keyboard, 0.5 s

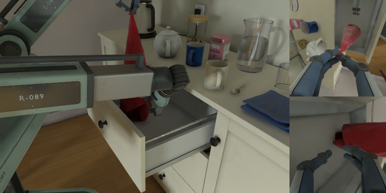R 19 464 755, -31 74 60, -22 -67 71, 27, tips 0 -23 145, 12 22 147, -12 22 146. L -51 139 900, 25 94 24, -82 34 -46, 0, tips 0 7 147, 12 -4 148, -12 -4 148. Camera 1225, 0 50 87, 100 0 0

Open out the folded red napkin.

R> d4 r2 s5 k5 e13 j15
